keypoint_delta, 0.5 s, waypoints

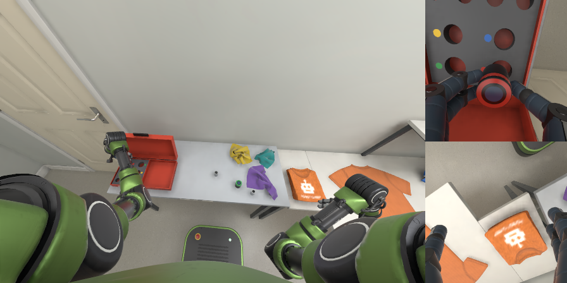R 557 687 113, 0 100 0, -87 0 50, 126, tips 0 -75 146, 12 74 147, -12 74 147. L -555 791 437, 0 100 0, -100 0 7, 32, tips 0 24 145, 12 -25 146, -12 -25 146. Base. Camera 881, 0 81 59, 100 0 0

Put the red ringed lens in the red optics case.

R500500500m500500500 L491520502514500501484501503t500483495i500516495m500516495 B500500500
